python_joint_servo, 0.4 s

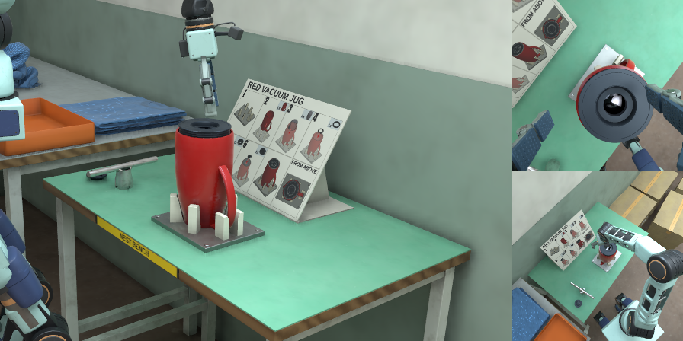R joints 49 28 39 108 -34 45 -147, 501 -186 996, 12 -14 -98, -42 -91 8, 132. Torso joints 387. Base. Camera -118 -1653 1391, 43 85 -32, 90 -44 5
arm.servo_j([0.859, 0.497, 0.674, 1.884, -0.598, 0.781, -2.573])
arm.gripper.move(0.132)
torso.move(0.387)
base.move(0.000, 0.000, 0.000)

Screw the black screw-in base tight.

arm.servo_j([0.993, 0.589, 0.746, 1.782, -0.485, 0.952, -2.861])
